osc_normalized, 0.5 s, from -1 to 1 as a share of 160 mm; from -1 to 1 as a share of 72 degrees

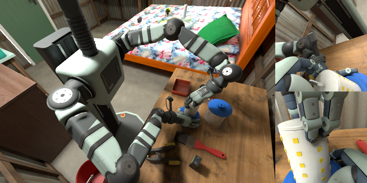R 512 46 793, 31 76 -57, 93 -38 0, 81, tips 16 -21 98, 18 92 102, 3 95 102, -11 94 99. L 510 49 890, 0 1 -100, 80 60 0, 48, tips 9 -9 104, 21 -69 105, 6 -69 105, -8 -34 52. Base. Camera 433 -351 1398, -31 59 -75, 93 36 -10

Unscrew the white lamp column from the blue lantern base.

[-0.001, -0.004, 0.002, 0.002, -0.001, 0.000, -1.00, -0.014, 0.005, 0.001, 0.002, -0.008, 0.003, 0.003, -0.006, 0.006, 0.000, 0.000, 0.000, -0.006, -0.001, 0.000, 0.002, -0.014, 0.749, 0.20, 0.009, -0.003, -0.007, 0.001, -0.007, 0.001, -0.004, 0.001, -0.006, 0.000, -0.003, -0.022, 0.000, 0.000, 0.000]
